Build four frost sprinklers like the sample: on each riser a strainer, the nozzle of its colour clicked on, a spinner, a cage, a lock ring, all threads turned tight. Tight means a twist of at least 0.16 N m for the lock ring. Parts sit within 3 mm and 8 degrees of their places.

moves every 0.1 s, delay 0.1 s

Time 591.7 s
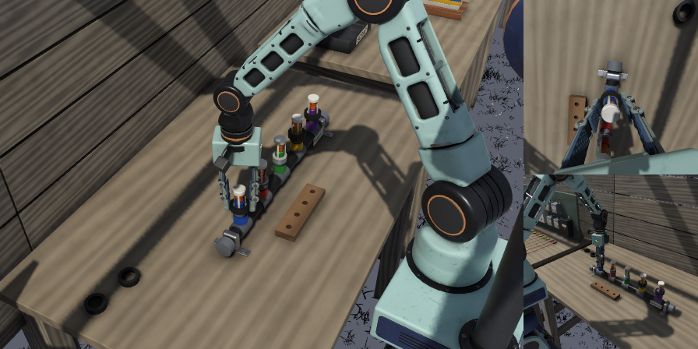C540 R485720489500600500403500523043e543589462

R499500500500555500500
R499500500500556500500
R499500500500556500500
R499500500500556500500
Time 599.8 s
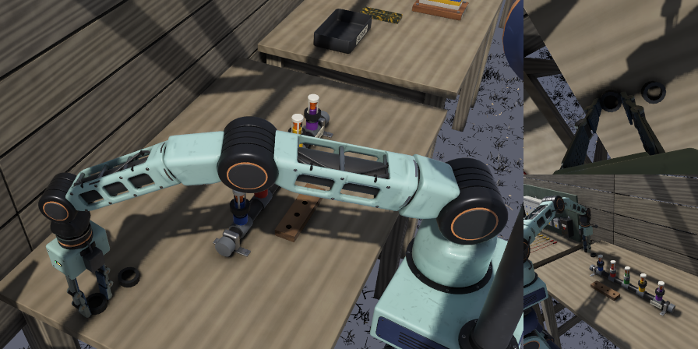C540 R411740441500600500559500580044e492638428

R511465509500482500500
R520460516500475499500
R527460523500470499500
R532466527500466499500
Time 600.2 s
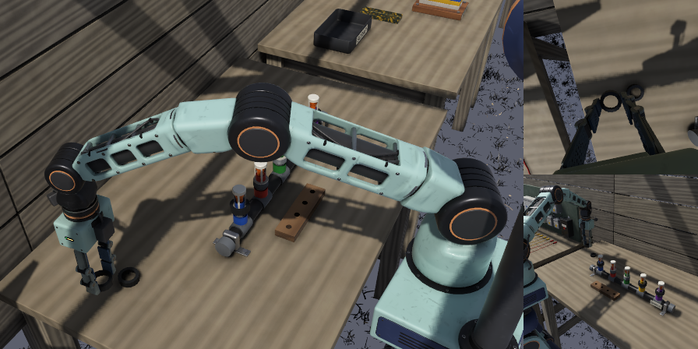C540 R419723447499600500528500596044e499621432

R535471530500463499500
R536475531500461499500
R538478532500459499500
R539480533500458499500
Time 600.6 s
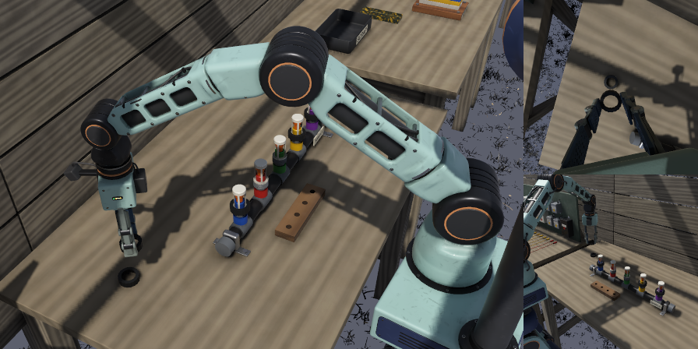C540 R435712460499600500469500595044e513604442

R539482533500456499500
R540484534500455499500
R540486534500456499500
R540487534500456499500
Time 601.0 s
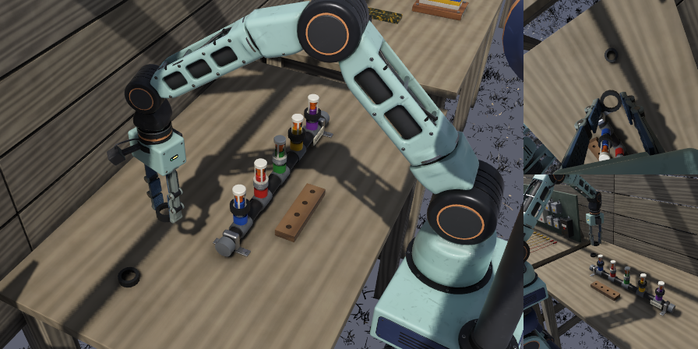C540 R453705475500600500417500556044e527594451

R541488535501456499500
R541489535500457500500
R541491535500459500500
R542493536500460499500
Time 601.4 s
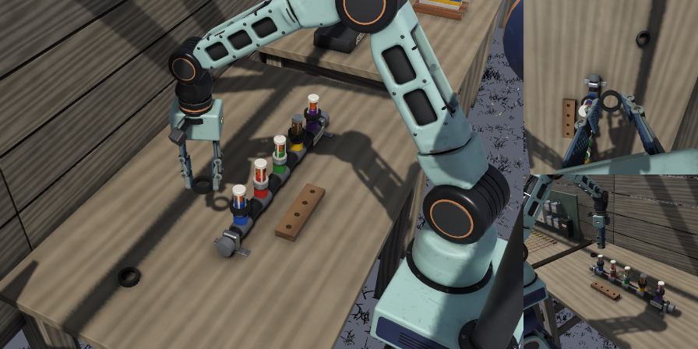C540 R471700490499600500400499494044e542587458

R541495534500464499500
R541497535500466499500
R539500533501470500500
R535504530501475500500
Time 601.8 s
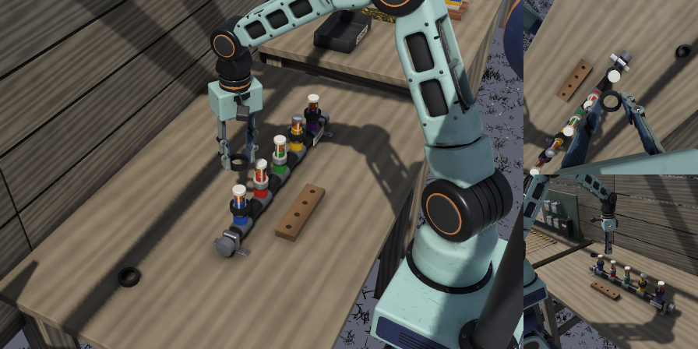C540 R489698504500600500416500446044e554585463

R525508521500484499500
R515510512500493499500
R506508506
R502504502
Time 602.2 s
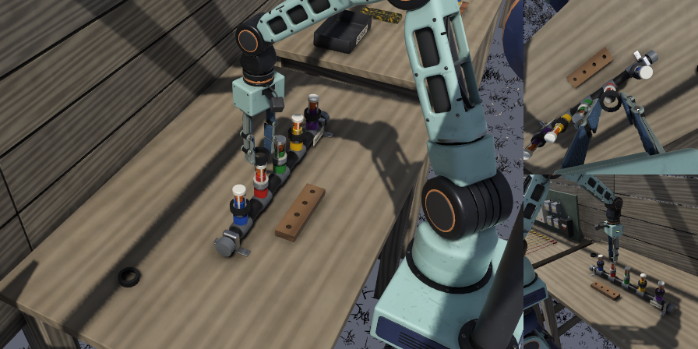C540 R497702510500600500425500434044e557585466

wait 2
R500500500
hold
R500501500
R500503500
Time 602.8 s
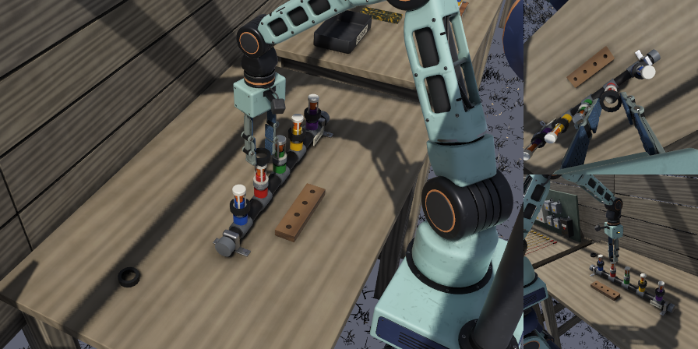C540 R497702510500600500425500434044e557586466

R500506500
R500509500
R500512499e495502502
R500516499e493503504
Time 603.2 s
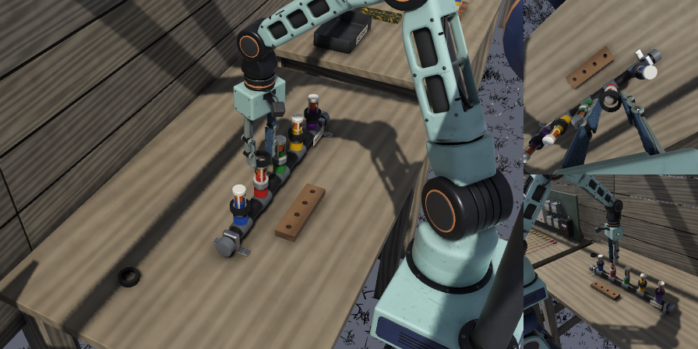C540 R497705511500600500424500434044e555587467

R500520500e493506507
R500521500
R500519500
R500516500
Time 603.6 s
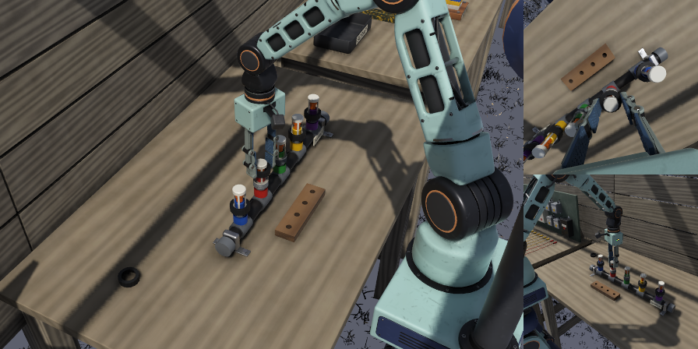C540 R497714510500600500425500434044e552589471

R500512500
R500508500e502504508
R500504500e505503508
R501503500e503502504
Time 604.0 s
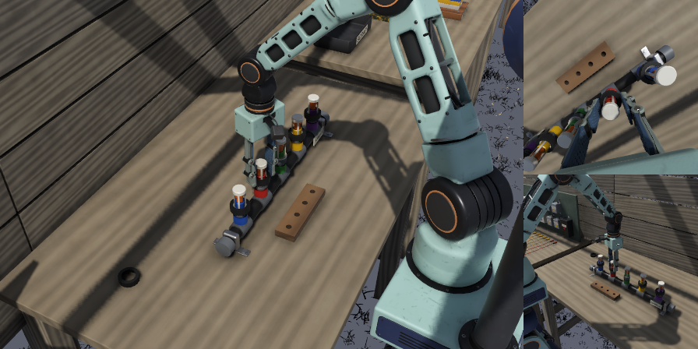C540 R497718510500600500424500434044e553591473

hold
hold
hold
R501503500500518500500
R501503500499537500500
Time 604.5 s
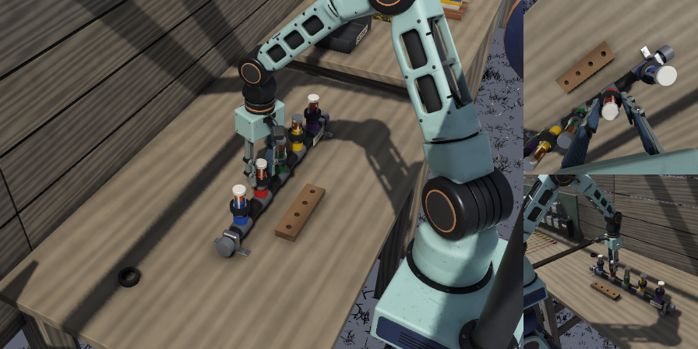C540 R497718510500600500422500437044e552591473

R501503500499550500500
R501503500500556500500
R501503500500558500500
R501503500500558500500
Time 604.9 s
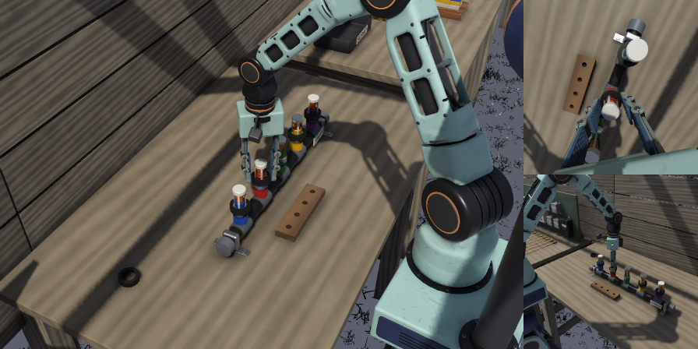C540 R497718510500600500400500508044e548590468

R501503500500559500500
R501503500499560500500
R501503500499560500500
R501503500500558500500
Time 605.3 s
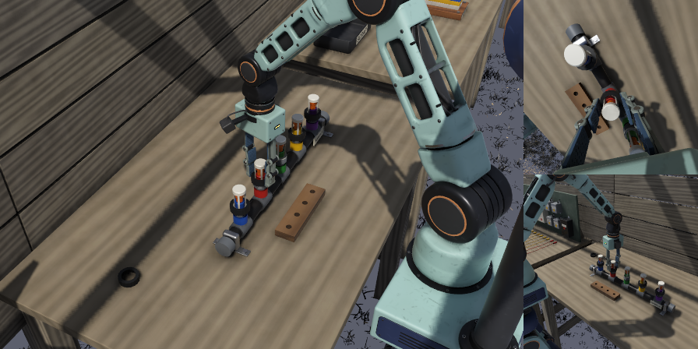C540 R497719510499600500444500583044e543590464

R501503500500558499500
R501503500499560499500e483502487
R501503500499560500500
R501503500499559500500
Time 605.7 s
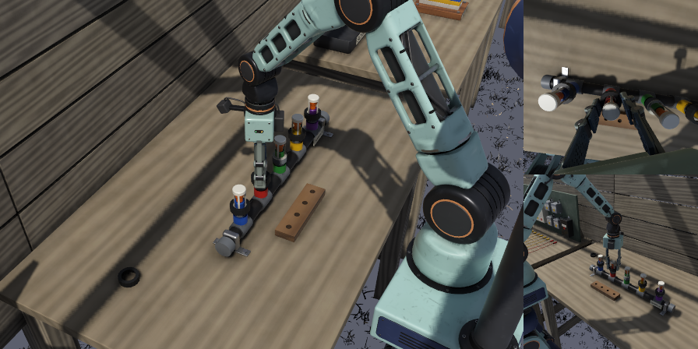C540 R497719510500600500529500596044e537590458

R501503500499559500500
R501503500499560499500
R501503500499559499500
R501503500500559500500
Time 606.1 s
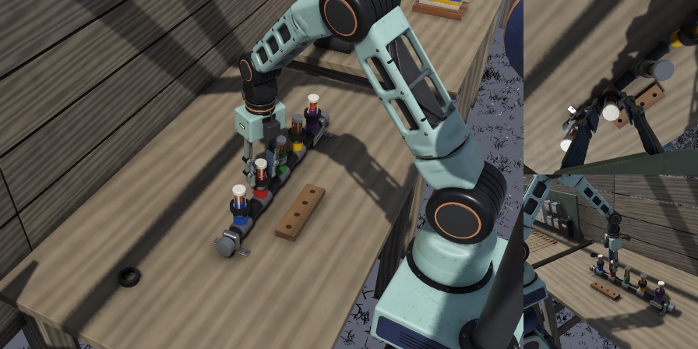C540 R497719510500600500592500539044e531591453

R501503500500560500500
R501503500500560500500
R501503500500558500500
R501503500500558500500e482510485
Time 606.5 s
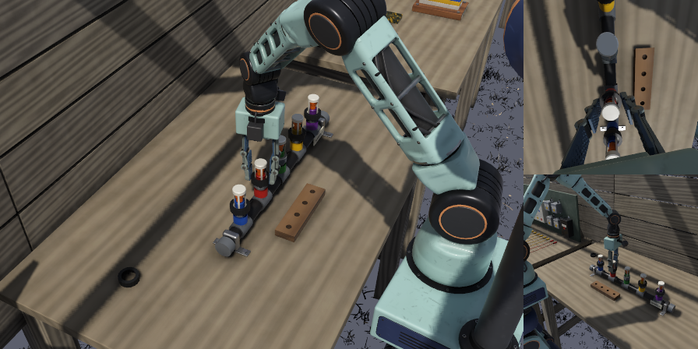C540 R497719510500600500588500453044e525594448

R501503500500559500500
R501503500500559500500
R501503500500559500500
R501503500499559499500
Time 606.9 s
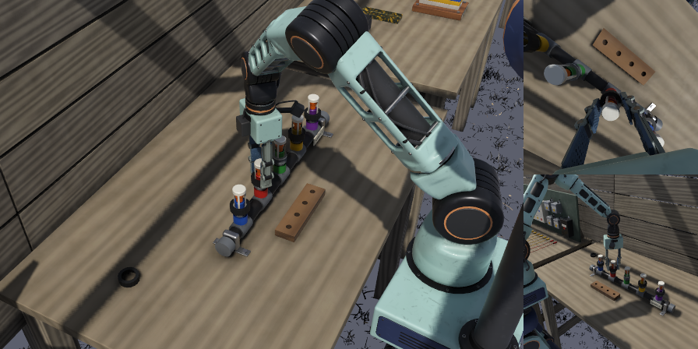C540 R497719510499600500519500402044e518598441

R501503500499559499500
R501503500500559499500
R501503500500559500500
R501503500500557500500e483519487
